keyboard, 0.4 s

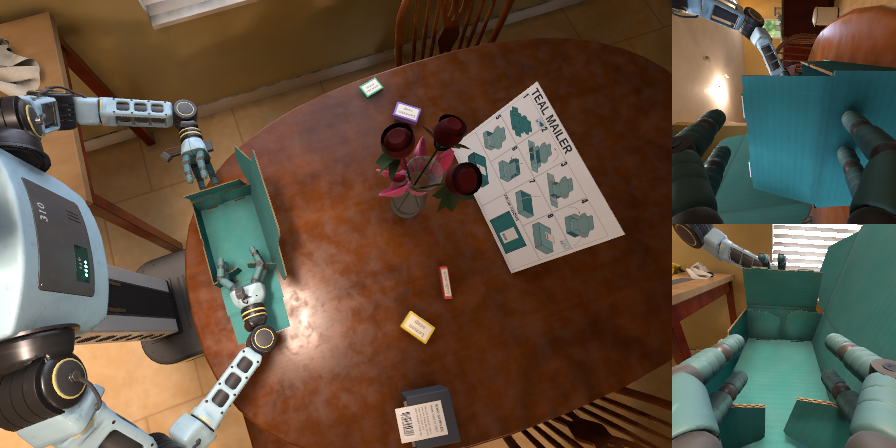R -241 981 176, -34 12 93, 94 -6 35, 68, tips 19 -41 131, 19 43 131, -19 43 131, -19 -43 131. L -343 960 374, 33 0 -94, 0 100 0, 99, tips 18 57 131, 19 -58 131, -19 -59 132, -19 59 132. Base. Camera 1825, 1 96 27, 100 -1 0

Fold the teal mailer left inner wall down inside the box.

R> a6 f1 s4 j2 x17 thumb 0 4 0 index 0 -6 0 middle 0 -5 0 L> d4 f16 s10 i12 j4 x31 thumb 0 -12 0 index 0 13 0 middle 0 12 0 ring 0 -11 0
